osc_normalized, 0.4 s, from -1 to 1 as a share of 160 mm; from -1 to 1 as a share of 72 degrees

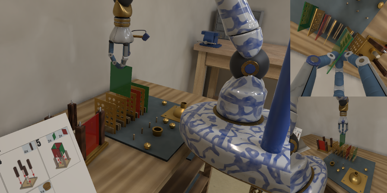R 516 30 259, 1 -1 -100, 0 100 -1, 0, tips 0 -8 147, 5 5 146, -5 5 146. Base. Camera -58 820 542, 46 -80 -39, -85 -52 6

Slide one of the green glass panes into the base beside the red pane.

[-0.037, 0.464, 0.270, 0.004, -0.056, 0.049, 0.64, 0.000, 0.000, 0.000, 0.000, 0.000, 0.000, 0.006, 0.006, -0.006, 0.000, 0.000, 0.000]
